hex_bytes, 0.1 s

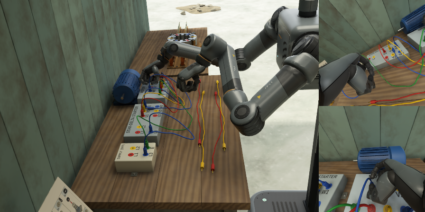R -122 727 1605, -11 76 -64, -93 14 33, 4, tips 17 32 107, 25 61 109, 6 44 75, -13 40 67. L 55 635 1297, -3 100 0, 98 3 19, 0, tips 16 -41 107, 24 -51 109, 6 -44 69, -13 -41 62. Base. Camera 814, -5 47 88, 100 10 0

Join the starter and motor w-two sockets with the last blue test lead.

800800800800800800F4E8008008008008008008008008008008008007EC7FB8187F98047DAFFC8008008008027F2800800800800800800800800800800
